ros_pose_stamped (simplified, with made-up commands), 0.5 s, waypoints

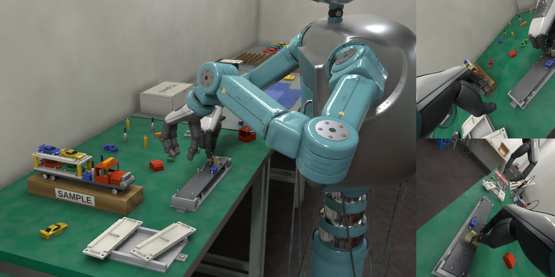R 412 19 71, 0 0 -100, 41 91 0, 0, tips 16 39 124, 16 54 126, 6 45 63. L 471 252 168, 0 0 -100, -87 50 0, 27, tips 15 -26 124, 24 -68 126, 6 -68 126. Base. Camera 383 1257 589, 3 -93 -36, -100 -3 1
right_pose: {position: {x: 0.4121, y: 0.0185, z: 0.0713}, orientation: {x: 0.212, y: 0.977, z: 0.000, w: 0.000}}
right_gripper: {position: 0.0000}
right_thumb: {thumb_x: 0.0158, thumb_y: 0.0394, thumb_z: 0.1244}
right_index: {index_x: 0.0164, index_y: 0.0540, index_z: 0.1258}
right_middle: {middle_x: 0.0065, middle_y: 0.0447, middle_z: 0.0633}
left_pose: {position: {x: 0.4711, y: 0.2522, z: 0.1678}, orientation: {x: 0.500, y: -0.866, z: 0.000, w: 0.000}}
left_gripper: {position: 0.0271}
left_thumb: {thumb_x: 0.0151, thumb_y: -0.0259, thumb_z: 0.1239}
left_index: {index_x: 0.0239, index_y: -0.0682, index_z: 0.1257}
left_middle: {middle_x: 0.0063, middle_y: -0.0678, middle_z: 0.1256}
base: {forward: 0.0000, left: 0.0000, turn_left: 0.000}

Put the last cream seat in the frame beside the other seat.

right_pose: {position: {x: 0.4132, y: 0.0170, z: 0.0689}, orientation: {x: 0.198, y: 0.980, z: 0.014, w: 0.002}}
right_gripper: {position: 0.0004}
right_thumb: {thumb_x: 0.0180, thumb_y: 0.0495, thumb_z: 0.1212}
right_index: {index_x: 0.0181, index_y: 0.0436, index_z: 0.1221}
right_middle: {middle_x: 0.0065, middle_y: 0.0447, middle_z: 0.0632}
left_gripper: {position: 0.0273}
left_thumb: {thumb_x: 0.0152, thumb_y: -0.0255, thumb_z: 0.1239}
left_index: {index_x: 0.0239, index_y: -0.0677, index_z: 0.1260}
left_middle: {middle_x: 0.0060, middle_y: -0.0683, middle_z: 0.1259}
base: {forward: 0.0001, left: 0.0001, turn_left: 0.000}
